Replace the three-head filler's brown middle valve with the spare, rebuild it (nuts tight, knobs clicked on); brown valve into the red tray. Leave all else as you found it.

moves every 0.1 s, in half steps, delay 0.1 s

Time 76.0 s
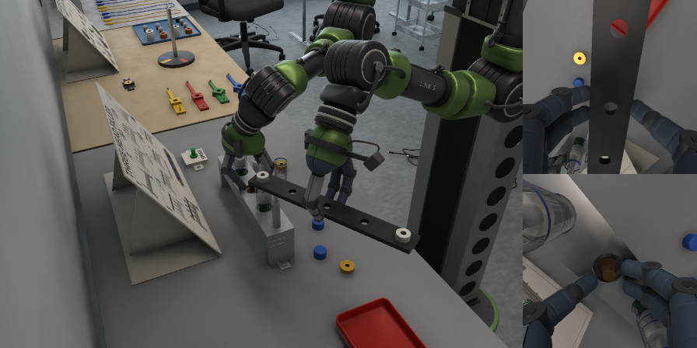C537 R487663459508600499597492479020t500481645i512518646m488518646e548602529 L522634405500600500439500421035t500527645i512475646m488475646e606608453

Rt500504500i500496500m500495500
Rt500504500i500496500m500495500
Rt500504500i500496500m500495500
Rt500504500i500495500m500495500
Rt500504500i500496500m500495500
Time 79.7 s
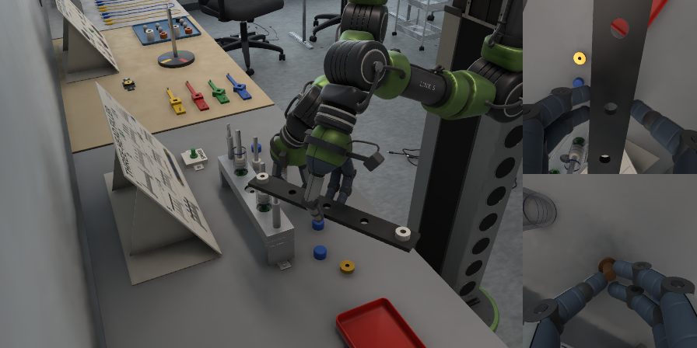C537 R512679470510600498592491462002t500489645i512512647m488505645e559607541 L522634405500600500439500421035t500527645i512475646m488475646e606608453

hold
hold
hold
R502498502t500502499i500496499
R502496502t500501500i500499500
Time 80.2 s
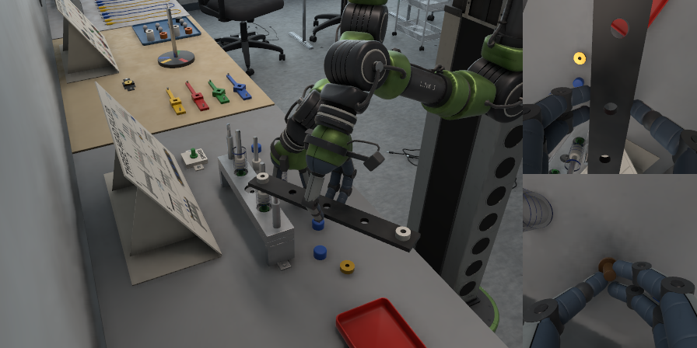C537 R512681470510600498592491462002t500489645i512512647m488505645e559606541 L522634405500600500439500421035t500527645i512475646m488475646e606608453

Rt500499500i500501500m500501500
R502496500t500498500i500502500m500503500
Rt500496500i500503500m500504500
Rt500495500i500504500m500505500
R500498502t500493500i500506500m500512501
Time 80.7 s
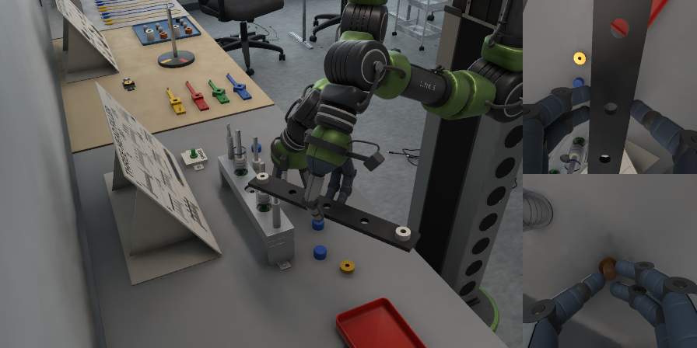C537 R512680470510600498592491462009t500485645i512515647m488508645e559606541 L522634405500600500439500421035t500527645i512475646m488475646e606608453

Rt500494500m500511501
hold
R502498502
R502494502m500502500
R502472502i500500499
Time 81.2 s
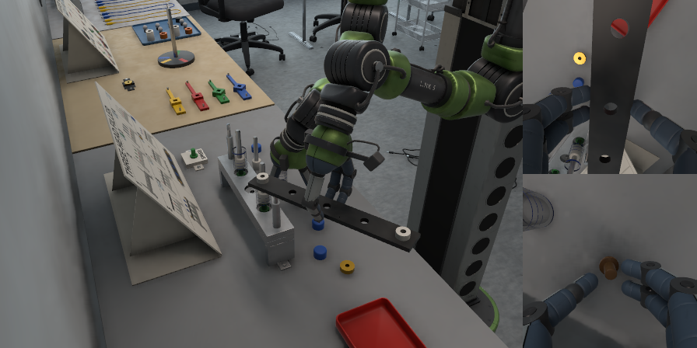C537 R512680470510600498592491462023t500479645i512520647m488519646e559606541 L522634405500600500439500421035t500527645i512475646m488475646e606608453

R499444506
R489414525
R476398549
R458404579
R441420604
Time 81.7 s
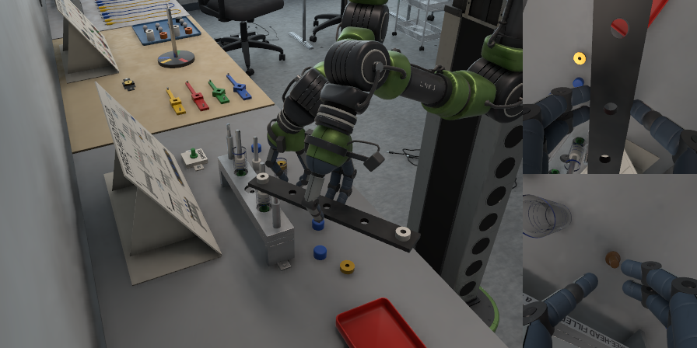C537 R509666475509600498592491462023t500479645i512520646m488520646e561607546 L522634405500600500439500421035t500527645i512475646m488475646e606608453

R423442615500500502500
R411458620
R399474617
R391484614500500502500
R384494607
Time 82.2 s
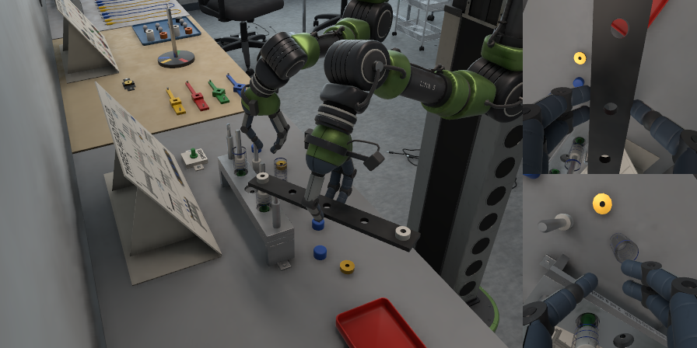C537 R495658494509600497592490462023t500479645i512520646m488520646e563608553 L522634405500600500439500421035t500527645i512475646m488475646e606608453

R379502600
R372510591
R367516582500500504500
R362522574
R361528565
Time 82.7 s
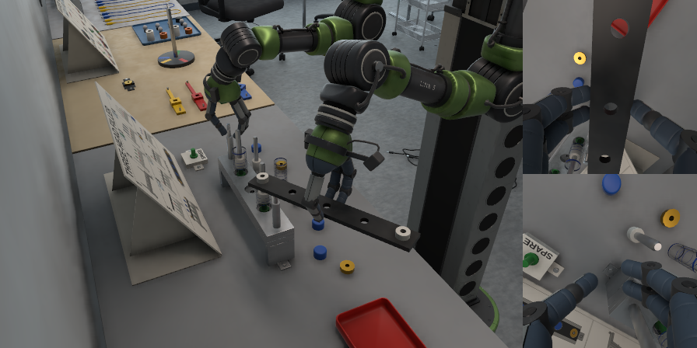C537 R471659512509600497592490462023t500479645i512520646m488520646e558608551 L522634405500600500439500421035t500527645i512475646m488475646e606608453

R364538554
R376544541
R406546527
R440542515
R471530507
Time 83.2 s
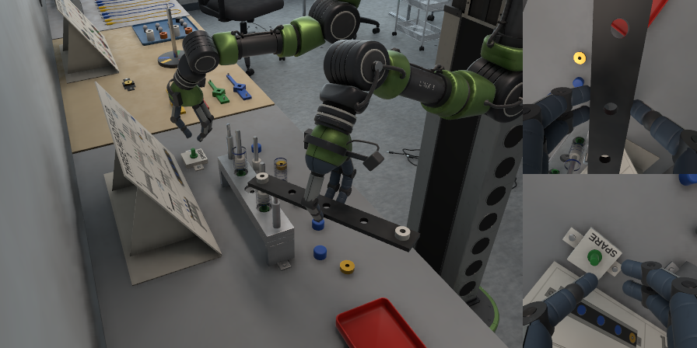C537 R448667521509600497592491462023t500479645i512520646m488520646e541604547 L522634405500600500439500421035t500527645i512475646m488475646e606608453

hold
hold
hold
R500500500500500502500
hold
hold
